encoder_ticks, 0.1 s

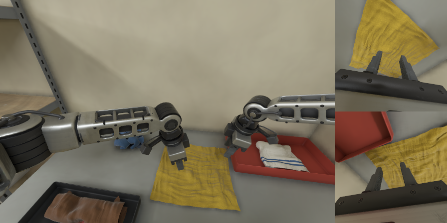R joints 107 54 -125 98 -86 55 155, 494 -276 106, 20 11 -97, -90 42 -14, 43. L joints 83 7 -93 82 78 -72 -8, 461 -80 106, 13 -20 -97, 99 10 12, 44. Torso joints 417. Base. Head -6 32. Camera 129 -9 513, 85 -9 -52, -10 -100 0
3262,2665,630,3165,1069,2674,3814,43,2989,2122,994,2983,2941,1225,1955,44,417,0,0,2048,1983,2408

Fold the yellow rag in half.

3277,2677,621,3205,1049,2679,3804,43,2996,2155,994,2985,2946,1228,1848,44,417,0,0,2048,1983,2408
